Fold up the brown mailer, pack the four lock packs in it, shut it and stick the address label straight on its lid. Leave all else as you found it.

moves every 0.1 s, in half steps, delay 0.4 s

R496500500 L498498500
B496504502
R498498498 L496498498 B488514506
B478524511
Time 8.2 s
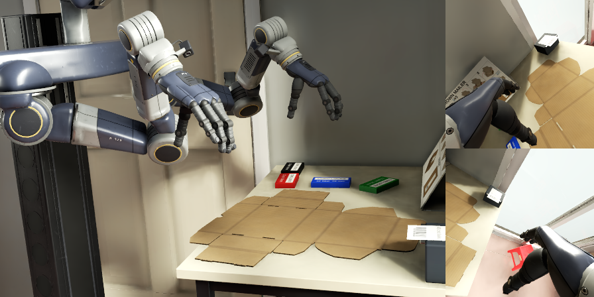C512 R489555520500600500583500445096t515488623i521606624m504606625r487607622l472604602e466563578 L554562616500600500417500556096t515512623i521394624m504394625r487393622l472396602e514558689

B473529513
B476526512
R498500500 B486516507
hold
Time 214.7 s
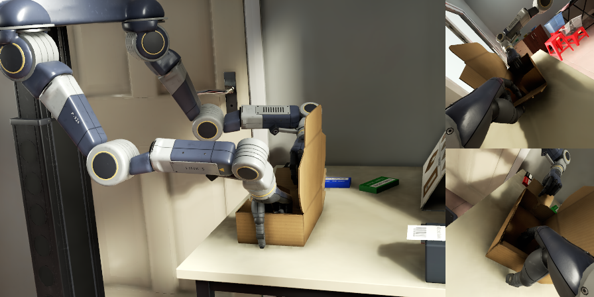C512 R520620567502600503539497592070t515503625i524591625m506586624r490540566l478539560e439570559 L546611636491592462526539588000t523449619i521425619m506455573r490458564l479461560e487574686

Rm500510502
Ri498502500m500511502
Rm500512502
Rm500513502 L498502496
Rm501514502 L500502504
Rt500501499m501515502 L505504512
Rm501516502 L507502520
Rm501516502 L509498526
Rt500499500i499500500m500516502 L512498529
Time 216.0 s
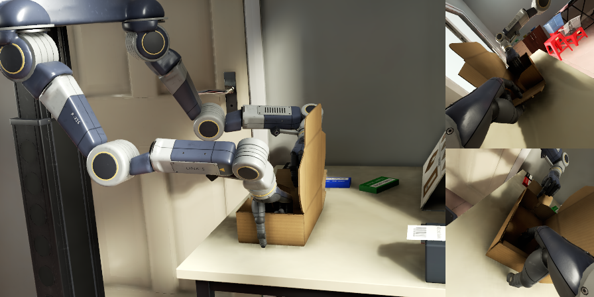C512 R520620567502600503538496592072t514505624i523593625m507590624r490540567l479540560e439570559 L547613639491592462527539588000t523448618i521424622m506454573r490458565l479461560e488574686

Ri501495501m500506503 Lt507481487
Ri501494501m500506503r501498499 Li499498502
Rm500505503 Li499492502
Ri501494500m499504503 Li498492502
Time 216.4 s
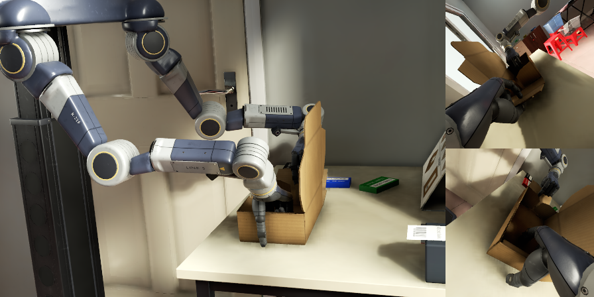C512 R520619568503600503538496592077t515503624i522594625m507596624r490541567l479540560e439570559 L548613642491592462527539588000t524447618i522425622m506454574r490457565l479461560e489573687

Ri501494500m499504503r500498499 Li499491501
Rm499503503 Li500493501
Ri501496500m499502503 Li500494501
Ri501497500r500498499 Li500495501
Rm499501503 Li500495501
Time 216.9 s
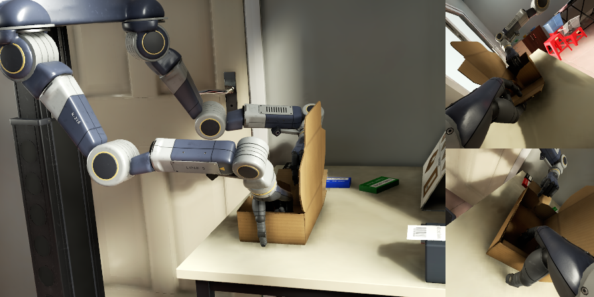C512 R520619568503600503538496592075t515503625i523591626m507595625r490541567l479539560e439570559 L548613642491592462527539588000t525447618i521417624m506453574r490457566l479461560e489573687

Ri500499500m499500503r500497499
Rl499498499
Rm500499503r500497498
Ri500501500m500498503
hold
Ri500502501m500498503 Lt499504502i500505499m500499500r500500501
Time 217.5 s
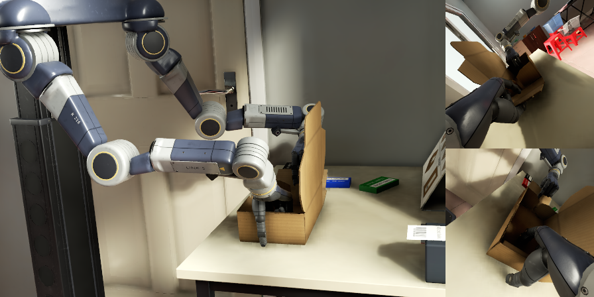C512 R520619568503600503538496592073t515503625i524588625m506594625r490541567l479539560e439571559 L548613642491592462527539588002t526447617i521407626m506453574r490457566l479461560e489573687

Ri500503501m500497503l500499500 Lt497530507i500507500
Ri500504500 Lt498534508i500507500
Rm500499502r501499500 Lt499534506i500505500r500500499
Ri500501499l500500501 Lt498515501m500501500
Lt497498500
Rl500500502 Lt497490499
